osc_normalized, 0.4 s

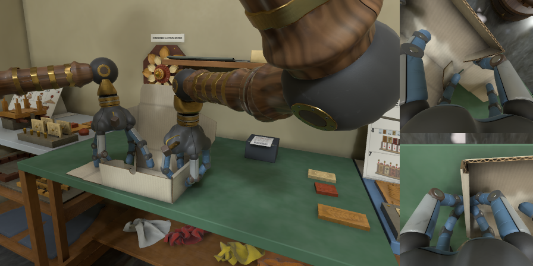R 674 -142 25, 9 3 -100, 72 69 9, 10, tips 0 -16 170, 15 3 169, 5 14 170, -11 -5 169. L 656 81 47, 0 -17 -99, -100 -2 0, 51, tips 0 34 182, 110 0 179, 0 -37 181, -97 3 183. Base. Camera 80 -422 360, 89 37 -27, 39 -92 4

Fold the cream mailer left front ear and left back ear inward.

[0.000, 0.000, 0.000, 0.000, 0.000, 0.000, 1.00, 0.000, 0.000, 0.000, 0.000, 0.000, 0.000, 0.000, 0.000, 0.000, 0.000, 0.000, 0.000, 0.006, -0.165, -0.090, 0.175, 0.004, -0.004, 0.55, 0.000, 0.000, 0.000, 0.000, 0.000, 0.000, -0.001, 0.049, -0.018, 0.000, 0.000, 0.000, 0.000, 0.000, 0.000]
